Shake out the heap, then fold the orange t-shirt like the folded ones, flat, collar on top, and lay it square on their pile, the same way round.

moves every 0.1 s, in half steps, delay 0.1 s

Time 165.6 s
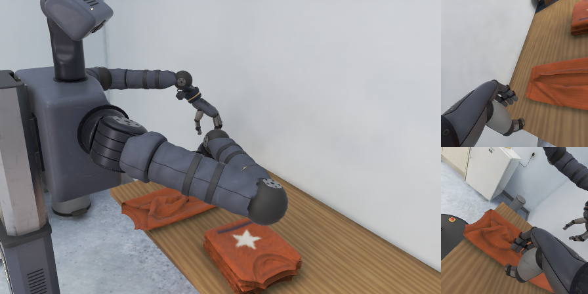C525 R485658514500600500437500577034t515522624i521571625m504572625r487572622l472574609e531606424 L495648605500600500401500514039t515480625i521426625m504426625r487425622l472424609e392602611

R490552510 L513512493500488500500
R489552508500496500500 L514512492500488500500
R492552507 L515514490500486500500
R492552507500496500500 L519516490500484500500
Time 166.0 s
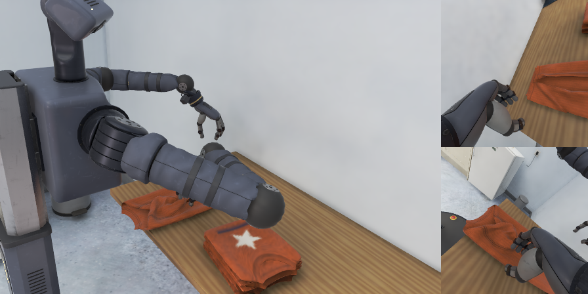C525 R483670516500600500435500576034t515522624i521571625m504572625r487572622l472574609e530612427 L498651603500600500400500505040t515480625i521426625m504426625r487425622l472424609e394602611

R493552505500496500500 L520518488500482500500
R494542503500496500500 L518516487500484500500
R495530502 L515512490500488500500
R492516507500498500500 L510508494500492500500
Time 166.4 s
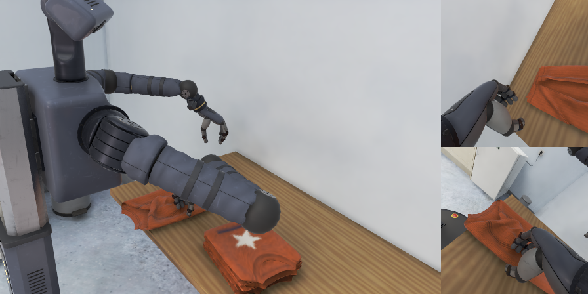C525 R481679517500600499433501574034t515522624i521571625m504572625r487572622l472574609e529616429 L502654601500600500400500494040t515480625i521426625m504426625r487425622l472423609e398604610

R488504514 L506504497500494500500
R484500521501498498500 L506504497500494500500
R480500523501498498500 L507506495500492500500
R477500524500498500500 L507506495500492500500
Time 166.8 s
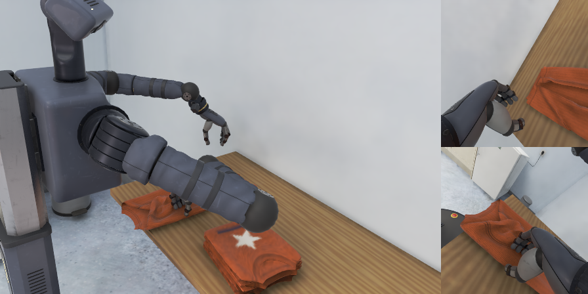C525 R478680521501600500431501573034t515522624i521571625m504572625r487572622l472574609e529619434 L504655600500600500401500488040t515480625i521426625m504426625r487425622l472423609e400604610

R477500524500498500500 L509506496503494499500
R475500525500496500500 L509506496503494499500
R475500525 L509506496500492500500
R475500525e497506535 L509504496500492500500
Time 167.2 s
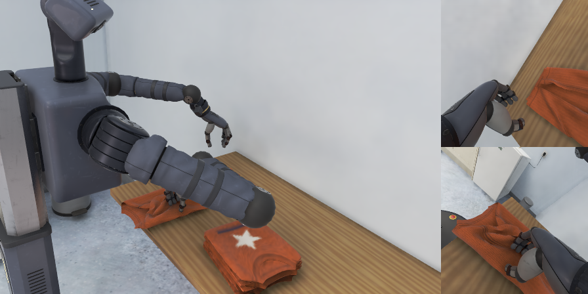C525 R473680527501600500430501571034t515522624i521571625m504571625r487572622l472574609e528621442 L506657599500600501401500483040t515480625i521426625m504426625r487425622l472423609e402605609

R475500525502498501500e497504535 L509504496500494500500
R473500524 L507506495500494500500
R472500526500498500500 L507506495500494500500
R472500526500498500500 L509504496500494500500
